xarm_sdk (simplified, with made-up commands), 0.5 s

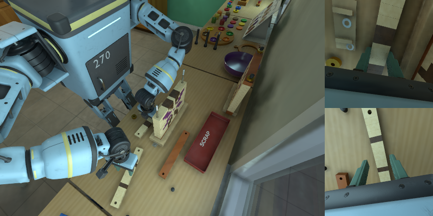R 379 -337 85, 4 -20 -98, -98 -21 0, 48. L 307 -39 14, 0 10 -100, 100 -6 0, 35. Base. Camera 600 -377 733, -31 49 -81, 86 51 -2
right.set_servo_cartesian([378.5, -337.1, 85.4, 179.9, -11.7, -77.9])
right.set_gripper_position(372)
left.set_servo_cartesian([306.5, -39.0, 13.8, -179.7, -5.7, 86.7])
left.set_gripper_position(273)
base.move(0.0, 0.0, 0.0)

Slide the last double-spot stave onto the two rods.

left.set_servo_cartesian([306.5, -39.0, 74.3, -179.7, -5.7, 86.7])
left.set_gripper_position(0)
base.move(0.1, -0.1, 0.0)
